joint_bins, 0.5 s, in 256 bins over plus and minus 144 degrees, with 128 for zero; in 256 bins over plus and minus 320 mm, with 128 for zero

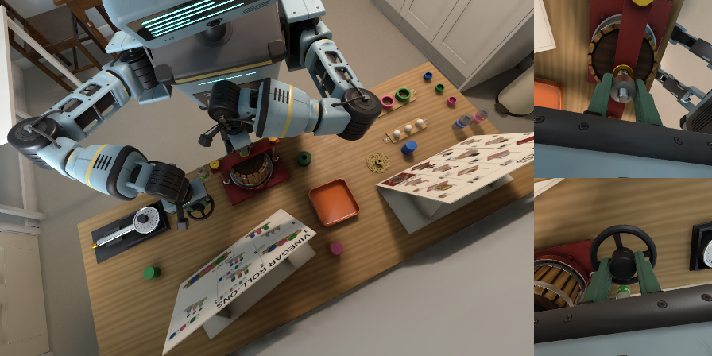R joints 136 39 -105 108 -77 82 52, 478 -168 149, 0 0 -100, 26 -97 0, 31. L joints 121 12 -74 116 101 -103 -152, 345 1 208, 0 0 -100, -98 -22 0, 29. Torso joints 399. Base. Camera 706 65 851, -36 -1 -93, 19 98 -9

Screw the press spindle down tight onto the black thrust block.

128 128 128 128 128 128 128 0 133 129 124 128 130 133 154 95 128 128 128 128
